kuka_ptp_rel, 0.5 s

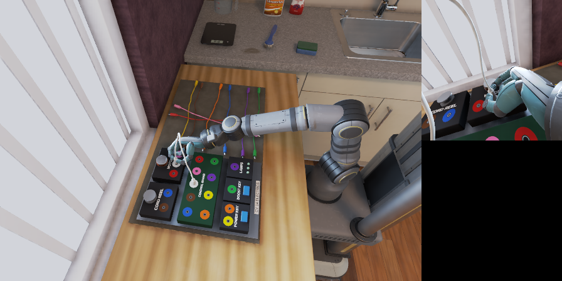R joints -27 11 -27 102 87 19 -17, 613 117 965, 43 76 -48, 86 -50 -2, 1, tips 14 28 90, 16 46 91, 5 38 53. Torso joints 357. Base. Camera 436 521 1623, 9 -61 -79, -99 -14 -1

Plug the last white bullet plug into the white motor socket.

PTP_REL {A1 0.12, A2 0.11, A3 0.18, A4 0.25, A5 1.09, A6 -0.06, A7 -1.11}
GRIP(0.0)
SET_middle({middle_x -1.0, middle_y -0.5, middle_z 3.7})
